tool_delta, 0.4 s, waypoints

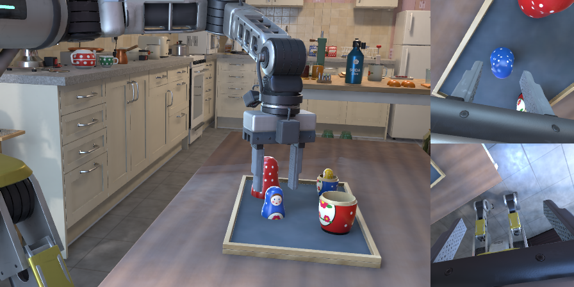R -134 -44 428, 0 100 0, -49 0 -87, 110. L 109 237 728, 0 100 0, 96 0 27, 54. Base. Camera 1104, 1 23 97, 100 -3 0

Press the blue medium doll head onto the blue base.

R500500500 L500500524
